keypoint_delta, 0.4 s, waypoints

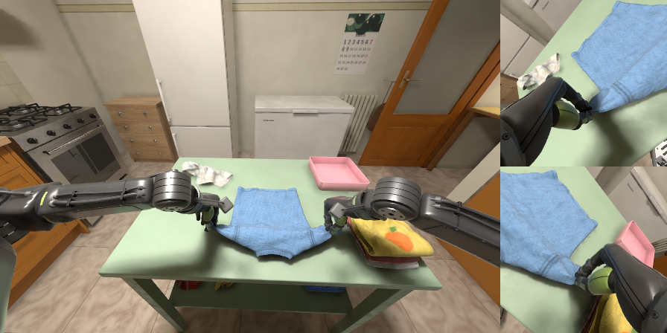R 241 436 295, 4 99 -11, -21 12 97, 0, tips 17 40 125, 23 51 126, 8 52 126, -12 47 121, -28 49 109. L -117 434 306, -4 99 -13, -24 -13 -96, 0, tips 16 -38 125, 22 -51 126, 7 -50 126, -13 -47 122, -28 -49 109. Base. Camera 1308, 0 58 81, 100 0 0

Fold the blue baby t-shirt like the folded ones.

R499519498503498489501501498t504542475i495475487m497488493r500501500l500500500 L500522497500498495500499495t505456475i496525487m497513493r500500500l500500500
